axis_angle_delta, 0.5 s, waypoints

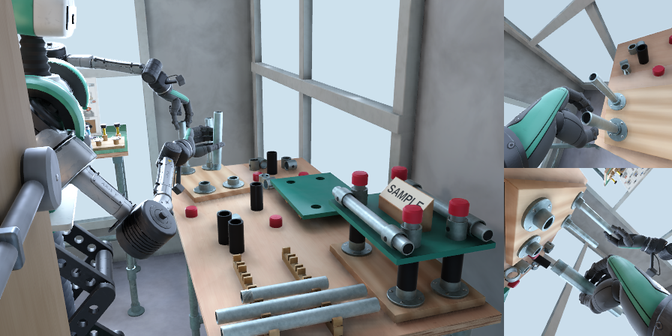R 480 191 182, 97 22 -1, -22 97 -1, 17, tips 14 30 124, 22 62 125, 4 62 126, -13 64 122, -28 59 109. L 409 440 194, -1 0 -100, -76 -64 0, 30, tips 16 -24 124, 24 -69 125, 6 -69 126, -10 -40 66, -22 -39 59. Base. Camera 183 -1182 566, 27 91 -32, 96 -29 -3

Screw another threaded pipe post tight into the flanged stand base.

right position: 0.0 0.0 0.1; gripper: 0.3; thumb: -0.3 2.6 -1.0; index: -0.1 -1.4 -0.5; middle: 0.1 -0.9 -0.4; ring: 0.0 -0.4 -0.1; little: 0.1 -0.2 -0.1
left position: 0.0 0.1 0.0; rotation: 0.02 0.03 -1.00 10.7; gripper: 0.5; thumb: 0.1 -2.3 -0.6; index: -0.1 1.2 -0.3; middle: -0.1 1.4 -0.4; ring: 0.0 0.0 -0.3; little: 0.1 -0.1 -0.2
base: 0.0 0.0 0.0
